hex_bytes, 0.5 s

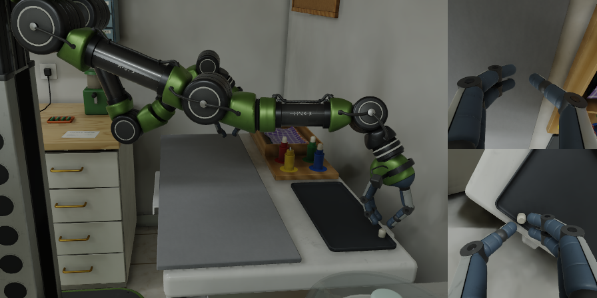R 364 465 861, -1 100 1, -79 -1 62, 15, tips 0 -17 146, 12 15 147, -12 15 147. L 26 433 1379, 0 100 0, 99 0 13, 19, tips 0 18 145, 12 -17 146, -12 -17 146. Base. Camera 513, 1 34 94, 100 -2 0

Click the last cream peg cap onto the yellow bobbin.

7F27DB867822804800E18800800800800800800800800800800800800800800800D8E800800800800800800800800800800800800
